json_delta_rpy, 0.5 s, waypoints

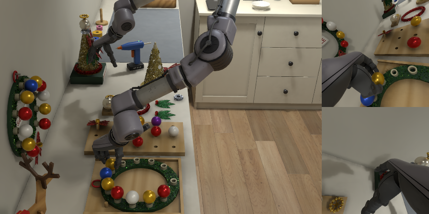R 616 95 164, 0 0 -100, 100 0 0, 96, tips 15 -12 123, 26 105 124, 5 106 125, -16 106 122, -40 102 103. L 318 575 63, 0 0 -100, -94 34 0, 32, tips 15 -23 124, 23 -71 125, 5 -70 125, -12 -43 56, -28 -40 51. Base. Camera -259 1549 935, 33 -80 -51, -92 -39 1

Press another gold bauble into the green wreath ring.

{"right": {"position": {"x": -0.3, "y": 0.0, "z": -0.2}}, "left": {"position": {"x": -1.3, "y": 0.0, "z": 12.2}, "rotation": {"roll": 0.0, "pitch": 0.1, "yaw": 0.0}, "grip": 0.36, "thumb": {"thumb_x": 0.0, "thumb_y": 1.0, "thumb_z": 0.0}, "index": {"index_x": 0.0, "index_y": -1.1, "index_z": 0.1}, "middle": {"middle_x": 0.0, "middle_y": -1.1, "middle_z": 0.1}, "ring": {"ring_x": 0.1, "ring_y": 0.0, "ring_z": -0.1}, "little": {"little_x": 0.3, "little_y": 0.3, "little_z": 0.2}}}
